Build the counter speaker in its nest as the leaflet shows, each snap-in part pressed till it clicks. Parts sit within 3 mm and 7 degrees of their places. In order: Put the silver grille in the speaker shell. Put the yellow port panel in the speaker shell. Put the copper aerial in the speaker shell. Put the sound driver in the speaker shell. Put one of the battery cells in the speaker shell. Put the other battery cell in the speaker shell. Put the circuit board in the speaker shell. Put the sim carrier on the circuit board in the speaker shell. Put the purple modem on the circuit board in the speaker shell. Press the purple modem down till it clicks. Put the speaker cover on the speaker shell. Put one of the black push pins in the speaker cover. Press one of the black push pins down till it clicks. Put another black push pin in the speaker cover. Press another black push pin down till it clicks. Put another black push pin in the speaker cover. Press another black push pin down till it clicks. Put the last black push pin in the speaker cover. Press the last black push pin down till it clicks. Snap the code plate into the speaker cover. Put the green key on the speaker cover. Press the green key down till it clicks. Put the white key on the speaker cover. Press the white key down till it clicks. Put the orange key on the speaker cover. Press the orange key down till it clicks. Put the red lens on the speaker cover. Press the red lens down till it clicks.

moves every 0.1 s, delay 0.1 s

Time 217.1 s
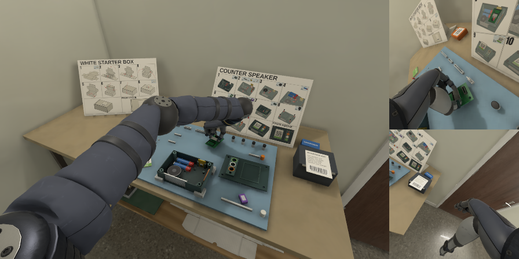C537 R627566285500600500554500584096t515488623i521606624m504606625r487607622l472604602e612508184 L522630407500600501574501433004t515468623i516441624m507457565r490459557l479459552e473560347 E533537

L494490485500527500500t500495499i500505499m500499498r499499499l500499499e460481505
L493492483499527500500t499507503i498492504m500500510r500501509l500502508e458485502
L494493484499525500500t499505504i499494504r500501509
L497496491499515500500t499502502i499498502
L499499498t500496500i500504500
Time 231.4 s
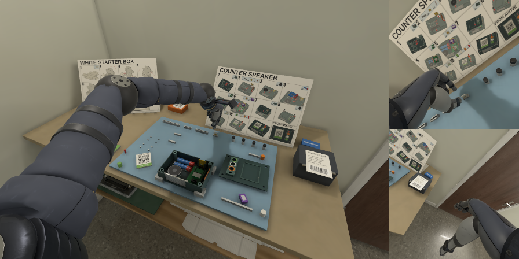C537 R627565285500600500554500584096t515488623i521606624m504606625r487607622l472604602e612508184 L525625422500600499458499409008t515470625i515436626m506457574r490460566l478461559e458552349 E533537

L500506501
L500502500
hold
hold
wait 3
L501506499
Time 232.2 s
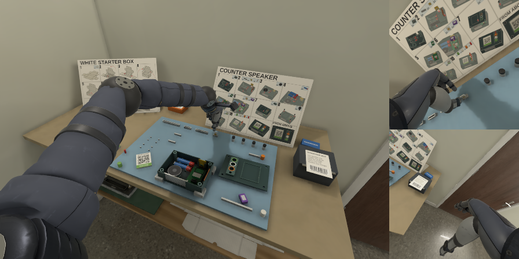C537 R627565285500600500554500584096t515488623i521606624m504606625r487607622l472604602e612508184 L525626422500600500460500408008t515470625i515436626m506457574r490460566l478461559e458552349 E533537

L503512498500499500500
L503515498
L501514499
L500511500
L500507500
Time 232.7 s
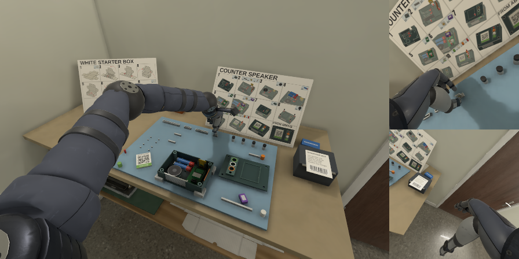C537 R627565285500600500554500584096t515488623i521606624m504606625r487607622l472604602e612508184 L526632422500600500461500408008t515470625i515436626m506457574r490460566l478461559e460556349 E533537

L500504499
hold
L499500500
hold
L500500500
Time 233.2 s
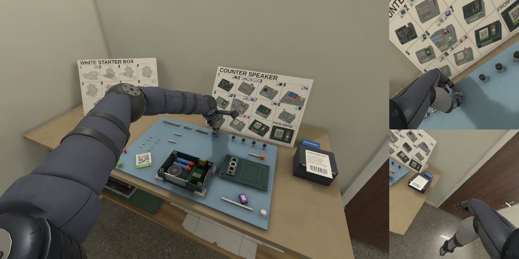C537 R627565285500600500554500584096t515488623i521606624m504606625r487607622l472604602e612508184 L526634422500600500461500408008t515470625i515436626m506457574r490460566l478461559e460557349 E533537

hold
Lt500495500i501507500
hold
Lt500495500i501508500
Lt500495500i501508499
Lt500495500
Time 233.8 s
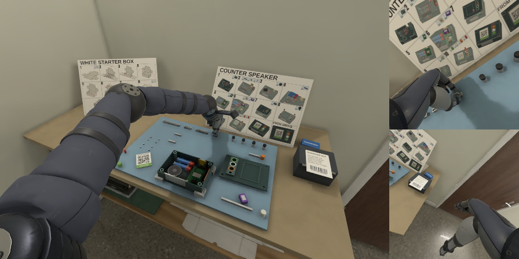C537 R627565285500600500554500584096t515488623i521606624m504606625r487607622l472604602e612508184 L526634422500600500461500408000t515465625i516444626m506457574r490460566l478461559e460557349 E533537

Lt499495500
Lt500497499
Lt500494497i501508497m500500498r500500499l500500499
L500497500t501490496i502512495m500500497r500500497l501500497
L500493500i502511496m500500497
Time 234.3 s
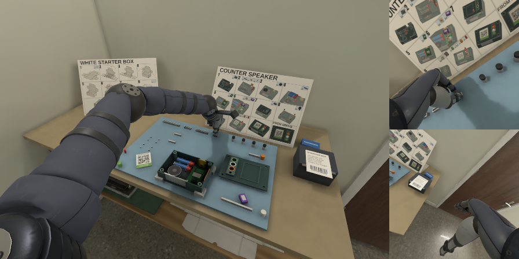C537 R627565285500600500554500584096t515488623i521606624m504606625r487607622l472604602e612508184 L526634422500600500461500408000t515462624i517448625m506457573r490460565l478461559e460556349 E533537

L499489499m500500497r500500497l501499497
L499487499m500500497r500500497
L497487494499499501500m500500497r500500497l500500498
L495486485499499502500m500500497r500500497l500500498e485492500
L491486475499499504500e476490498
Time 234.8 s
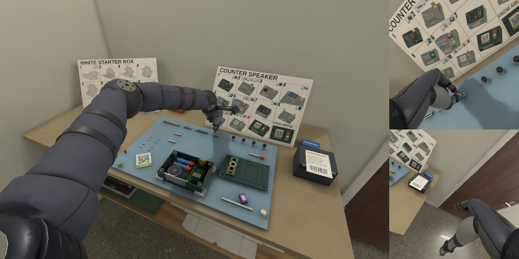C537 R627565285500600500554500584096t515488623i521606624m504606625r487607622l472604602e612508184 L525628420499600499461499408000t515461624i517449625m506457568r490460560l479460554e456552349 E533537

L487486465499499504500m500500497r500499497l500499498e474483497
L485488458498498504500e474480495
L484491454497498505500t502491497m500500497l500499498e473490495
L483494453498498505500m500499498r499499499e472498495
L483495453498498505500e475495494
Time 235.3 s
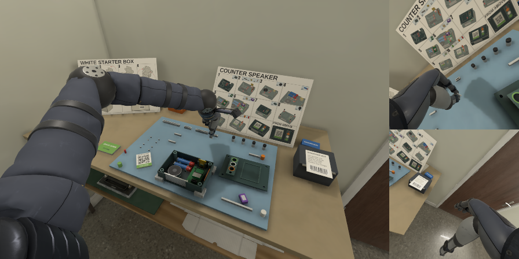C537 R627565285500600500554500584096t515488623i521606624m504606625r487607622l472604602e612508184 L517621398491600497464494407000t515461624i517449625m506457564r491459557l478459551e440546346 E533537

L483496452498498505500e481492494
L483497452497498505500m500499499r500499499l500499500e483493494
L483498452497499506500e484494494
L483500452498499506500e487495495
L484502455498498505500e493498497
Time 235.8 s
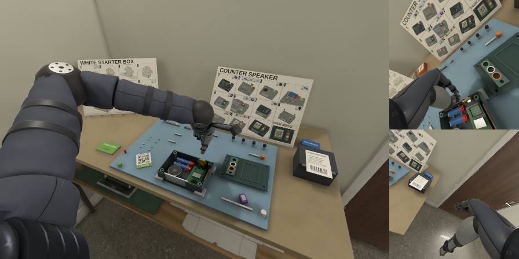C537 R627565285500600500554500584096t515488623i521606624m504606625r487607622l472604602e612508184 L508619372483598494468489406000t515461624i517449625m506455562r490458556l478458551e431542343 E533537

L485504460498498505500e496497498
L488508468498498504500
L492513478498499504500
L496516488
L499515495
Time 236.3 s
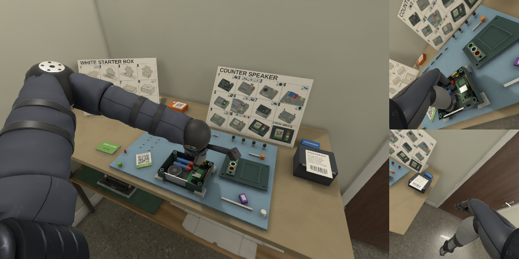C537 R627565285500600500554500584096t515488623i521606624m504606625r487607622l472604602e612508184 L501623355476597492472485405000t515461624i517449625m506455562r490458556l478458551e430544343 E533537

L499511499e502509502
Le500507501
L500501500
hold
hold
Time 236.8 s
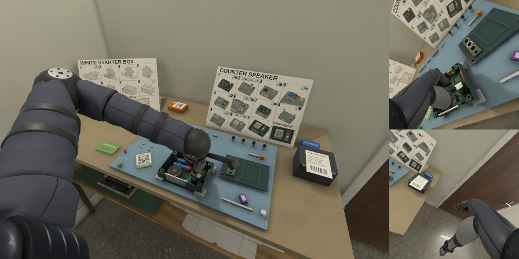C537 R627566285500600500554500584096t515488623i521606624m504606625r487607622l472604602e612508184 L501627354476597491472484405000t515461624i517449625m506455562r490458556l478458551e431546343 E533537

hold
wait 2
L501500500501495500500
L502501500502491501500
L502503500502493501500
L501505500
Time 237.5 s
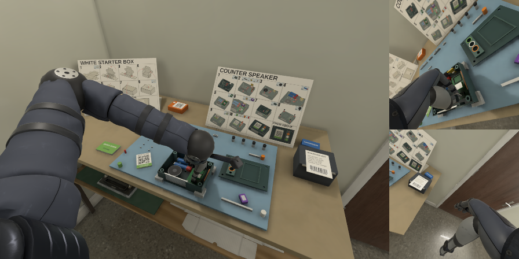C537 R627566285500600500554500584096t515488623i521606624m504606625r487607622l472604602e612508184 L502628354476597491480486403000t515461624i517449625m506455562r490458556l478458551e434547345 E533537

L500504500
L499503500
L500502501
L501501502
L502501503
